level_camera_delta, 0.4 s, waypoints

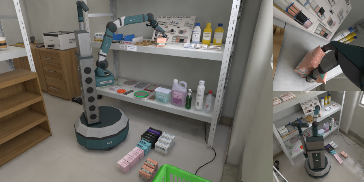R 226 257 1814, 3 100 -9, 94 0 35, 96, tips 15 -10 124, 21 105 124, 4 104 126. Base. Camera 1253, 0 40 92, 100 1 0

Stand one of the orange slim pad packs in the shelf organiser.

R500499499522531504489t500509502i500493502m500496500 B500500500
